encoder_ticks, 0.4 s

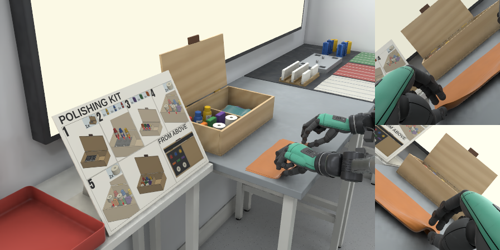R joints 40 34 -85 126 -35 -76 82, 411 23 830, 56 12 -82, 80 18 57, 8, tips 15 36 124, 24 58 125, 6 58 125, -10 41 63, -21 39 59. L joints 46 87 -91 137 -49 -46 116, 405 222 829, 55 -13 -82, -80 19 -57, 9, tips 15 -36 124, 24 -59 125, 6 -59 125, -10 -40 65, -22 -39 57. Torso joints 235. Base. Camera 36 1218 1439, 53 -74 -42, -81 -58 0
2507,2440,1081,3477,1650,1178,2978,8,15,36,124,24,58,125,6,58,125,-10,41,63,-21,39,59,2566,3042,1015,3604,1488,1520,3368,9,15,-36,124,24,-59,125,6,-59,125,-10,-40,65,-22,-39,57,235,0,0,2048

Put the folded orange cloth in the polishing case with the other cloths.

2526,2437,1081,3498,1697,1153,2957,20,15,30,124,24,64,125,6,64,125,-10,41,66,-21,39,59,2577,3062,1026,3633,1553,1534,3321,22,15,-30,124,24,-64,125,6,-64,125,-10,-40,66,-21,-39,59,234,0,0,2048
